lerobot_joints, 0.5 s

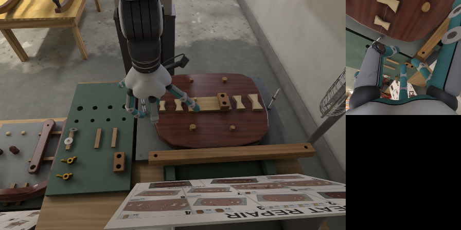R joints -4 45 102 0 33 30, 589 38 989, 0 0 -100, 90 -44 0, 41, tips 0 -28 147, 113 -37 129, 17 23 147, -16 23 147, -113 -36 129. Torso joints 868. Base. Camera 958 70 1435, -61 4 -79, 6 100 1
{"j1.pos": -4.1, "j2.pos": 44.5, "j3.pos": 102.5, "j4.pos": 0.0, "j5.pos": 33.0, "j6.pos": 29.9, "grip.pos": 26, "thumb_x.pos": 0.0, "thumb_y.pos": -28.5, "thumb_z.pos": 146.5, "index_x.pos": 112.6, "index_y.pos": -36.7, "index_z.pos": 129.0, "middle_x.pos": 16.6, "middle_y.pos": 23.1, "middle_z.pos": 146.6, "ring_x.pos": -16.5, "ring_y.pos": 23.2, "ring_z.pos": 146.7, "little_x.pos": -112.8, "little_y.pos": -36.4, "little_z.pos": 129.1, "t1.pos": 867.5, "forward.pos": 0.0, "left.pos": 0.0, "turn_left.pos": 0.0}

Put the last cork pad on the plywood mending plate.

{"j1.pos": 3.9, "j2.pos": 48.7, "j3.pos": 96.3, "j4.pos": 0.2, "j5.pos": 34.7, "j6.pos": 62.8, "grip.pos": 26, "thumb_x.pos": 0.0, "thumb_y.pos": -28.3, "thumb_z.pos": 146.9, "index_x.pos": 112.9, "index_y.pos": -36.2, "index_z.pos": 129.7, "middle_x.pos": 16.6, "middle_y.pos": 23.2, "middle_z.pos": 146.6, "ring_x.pos": -17.0, "ring_y.pos": 23.3, "ring_z.pos": 146.8, "little_x.pos": -112.9, "little_y.pos": -36.5, "little_z.pos": 129.0, "t1.pos": 867.5, "forward.pos": 0.0, "left.pos": 0.0, "turn_left.pos": 0.0}
